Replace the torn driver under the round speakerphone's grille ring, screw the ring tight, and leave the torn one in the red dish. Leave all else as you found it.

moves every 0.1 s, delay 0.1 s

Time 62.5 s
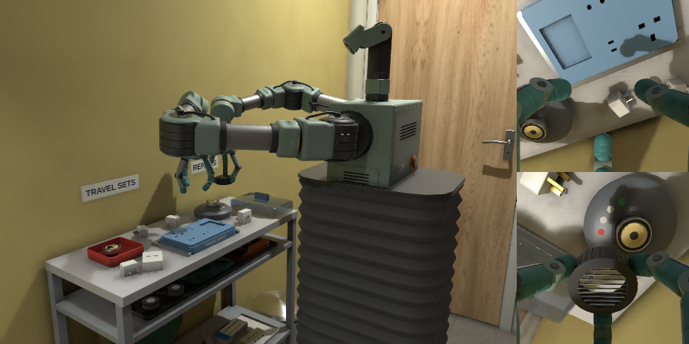C513 R468586605501600500414501551051t500467646i529516646m471517646e532515633 L449580554495600503453501412062t500539647i534480647m466481647e458531483

R484498495 L493491458
Rt499522491i475485489m527482486 L495493471
L498495484
hold
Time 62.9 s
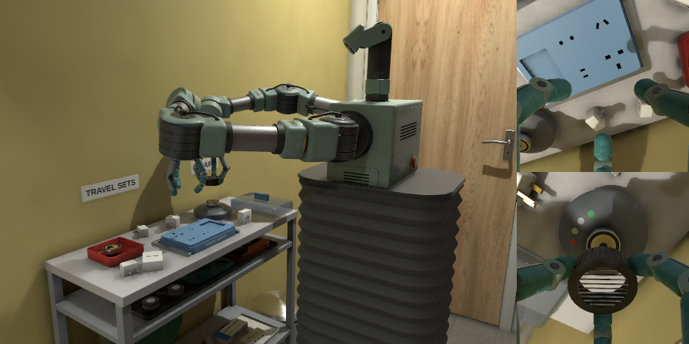C513 R460586602500600500414500551051t500467646i529516646m471517646e527518624 L446577539495600503453501412062t500539647i534480647m466481647e462530469

hold
hold
hold
hold
hold
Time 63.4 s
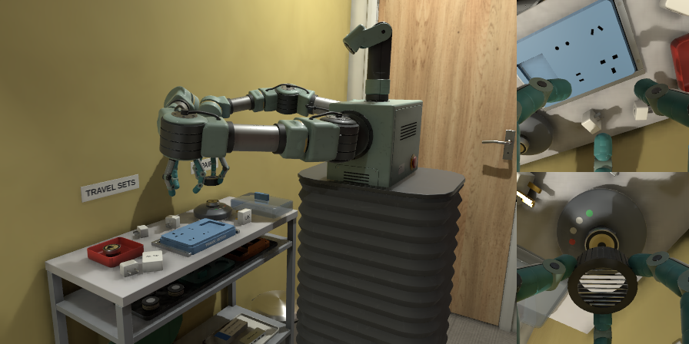C513 R460586602500600500414500551051t500467645i529516646m471517646e527518624 L446577537496600503453500412062t500539647i534480647m466481647e463529468

R503498501 L502498501
R504498501
hold
L502498501
hold
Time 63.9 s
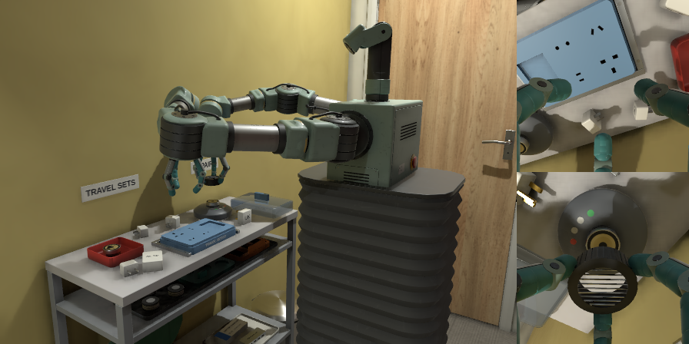C513 R460585602500600500414500551051t500467645i529516646m471517646e527518625 L446577537496600503453500412062t500539647i534480647m466481647e463529468

R502499500
hold
R502501500
R502510499
R502521498
R502532497
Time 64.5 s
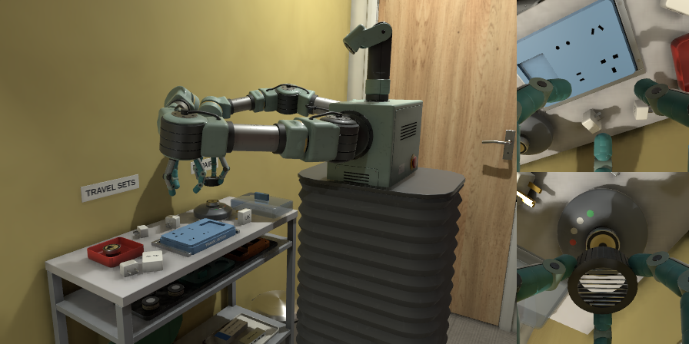C513 R460587602500600500414500551051t500467645i529516646m471517646e527518625 L446577537496600503453500412062t500539647i534480647m466481647e463529468

R502537497
R502533498
R502525498
R502518499
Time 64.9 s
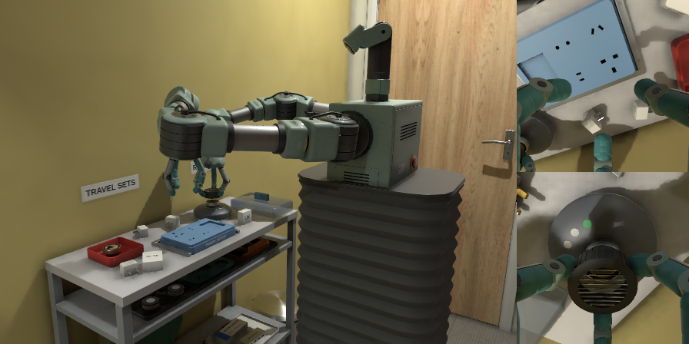C513 R460598601500600500414500551051t500467645i529516646m471517646e526525625 L446577538496600503453500412062t500539647i534480647m466481647e463529468

R502514500
R502513500
R502512500
R502508500
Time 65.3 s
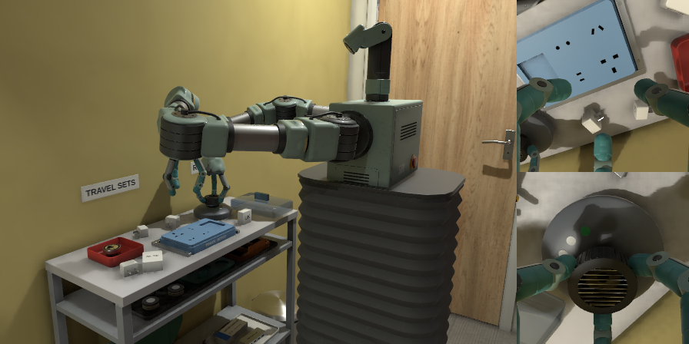C513 R460603601500600500414500551051t500467645i529516646m471517646e525528625 L446577537496600503453500412062t500539647i534480647m466481647e463529468

hold
hold
hold
hold
R502501500500523500500
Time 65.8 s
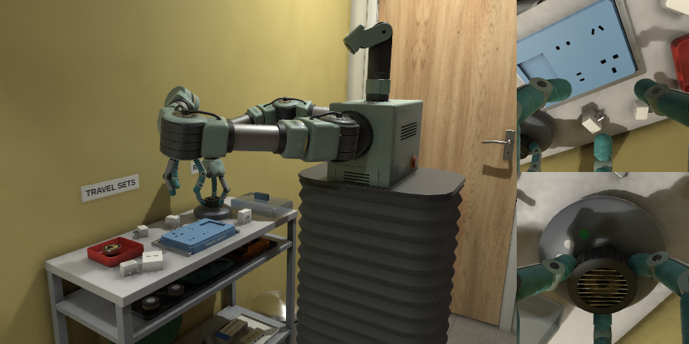C513 R460604601500600500414500551051t500467645i529516646m471517646e525529625 L446577537496600503453500412062t500539647i534480647m466481647e463529468

R502501500500546500500
R502502500500567500500
R502502500499576500500
R502502500499579500500e499510499
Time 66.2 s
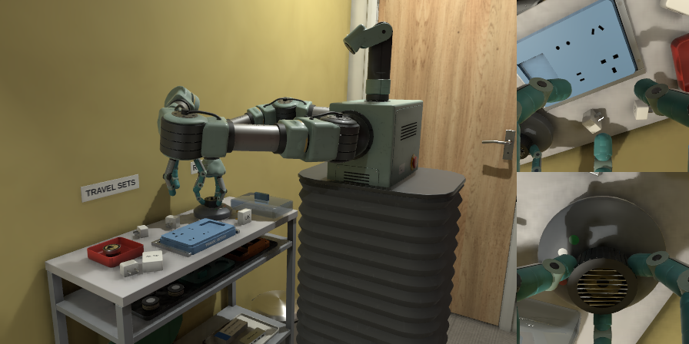C513 R460604601500600500436499577051t500466645i529516646m471517646e525530625 L446577537496600503453500412062t500539647i534480647m466481647e463529468

R502501500499579500500
R502501500500579500500
R502501500500579500500
R502501500500580500500
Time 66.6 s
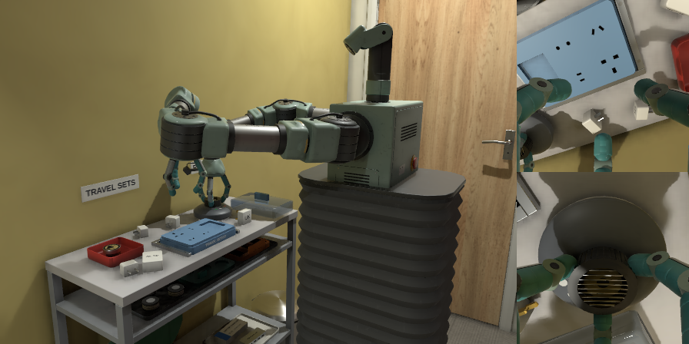C513 R460604601500600500514500599051t500467645i529516646m471517646e525531625 L446577537496600503453500412062t500539647i534480647m466481647e463530468

R502501500499580500500e499513500
R502501500499580500500
R502501500499579500500t499523491i474485488
R502501500500579500500
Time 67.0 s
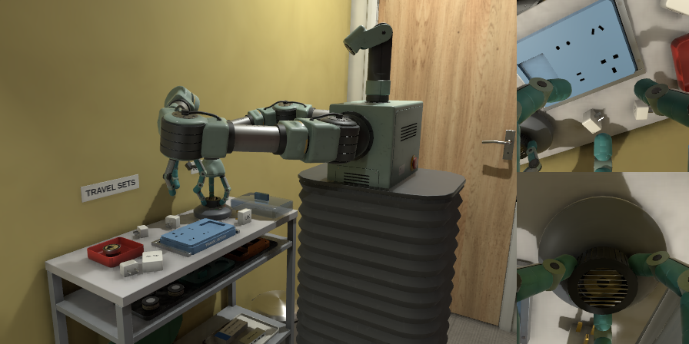C513 R460604601500600500583500556051t500467645i529516646m471517646e526533626 L446577538496600503453500412062t500539647i534480647m466481647e463530468

R502501500500579500500m527481485
R502501500500580500500
R502501500500580500500
R502501500500580501500
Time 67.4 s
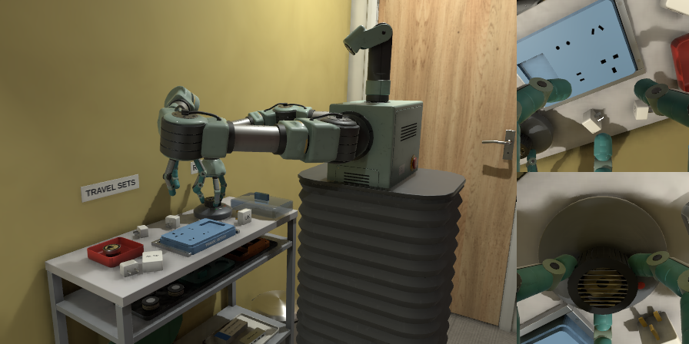C513 R460605601500600500599500487051t500467645i529516646m471517646e526535626 L446577537496600503453500412062t500539647i534480647m466481647e463530468

R502501500500580501500
R502501500500580501500
R502501500500579500500
R502501500499579500500
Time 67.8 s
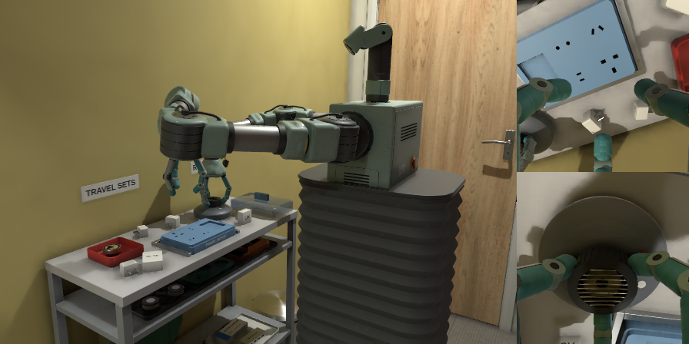C513 R460605601500600500556500417051t500467645i529516646m471517646e526537626 L446577537496600503453500412062t500539647i534480647m466481647e463530468

R502501500500579500500
R502501500500580500500
R502501500500580500500e500516497
R502501501500580500500
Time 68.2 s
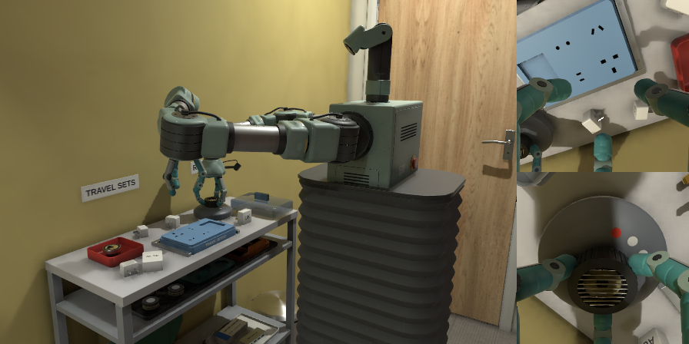C513 R460605601500600500466500406051t500467645i529516646m471517646e526540626 L446577537496600503453500412062t500539647i534480647m466481647e463530468

R502501501500576500500t500518494i479489492m521485490
R502501501500556500500t500506499i493496498m508495498
R502500500500534500500t500499500i501500500m499500500
Rt500498500i502501500m499501500
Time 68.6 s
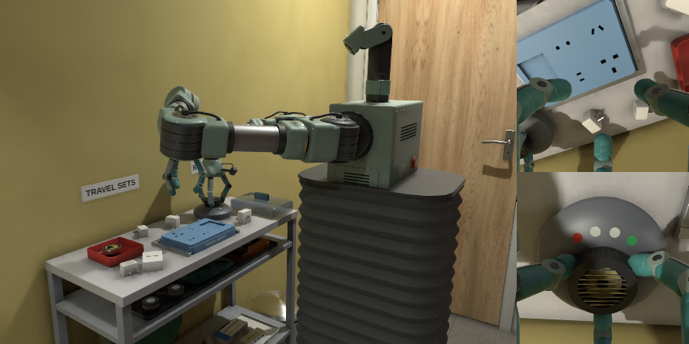C513 R460605601500600500409500458052t500466646i529516646m470517646e526544626 L446577537496600503453500412062t500539647i534480647m466481647e463530468

Rt500497500i502502500m497501500
Rt500496500i503502500m497502500
R502499500
Rt500498500i503502500m498501500
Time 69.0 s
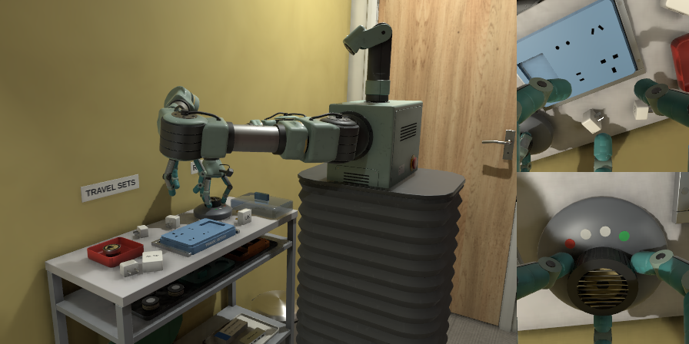C513 R460605601500600500405500470057t500463646i532517646m468518646e526544626 L446577538496600503453500412062t500539647i534480647m466481647e463530468

Rm498501500
Rt500499500i502502500
Rt500499501m499501501
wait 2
R502498500500477500500t500499500
R502498500500453500500
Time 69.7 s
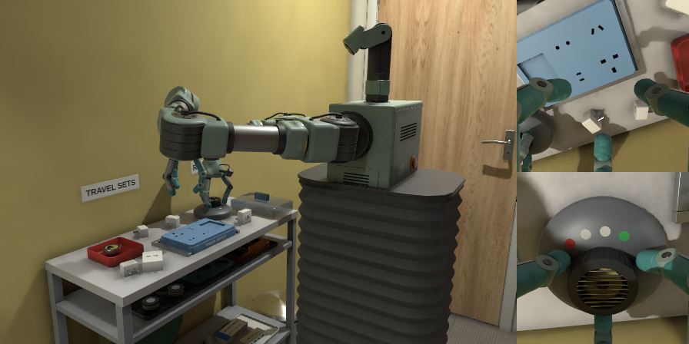C513 R460605601500600500405500470065t500460647i536520646m465521647e526544626 L446577538496600503453500412062t500539647i534480647m466481647e463530468

R502497500500433501500
R502497500500425501500
R502497500500422501500
R502497501500422500500
